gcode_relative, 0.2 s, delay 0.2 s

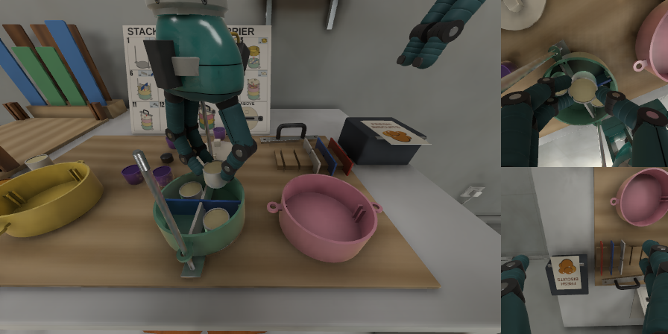R 404 -249 224, 0 0 -100, 0 100 0, 126, tips 0 -75 146, 12 74 147, -12 74 147. L 372 48 100, 0 0 -100, -53 -85 0, 25, tips 0 21 145, 12 -22 147, -12 -19 147. Base. Head 0 37. Camera 195 0 232, 80 0 -60, 0 -100 0

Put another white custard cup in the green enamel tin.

T2 G91 G1 X3.0 Y-4.2 Z-7.8 A0.0 B-0.2 C0.3 S10.2
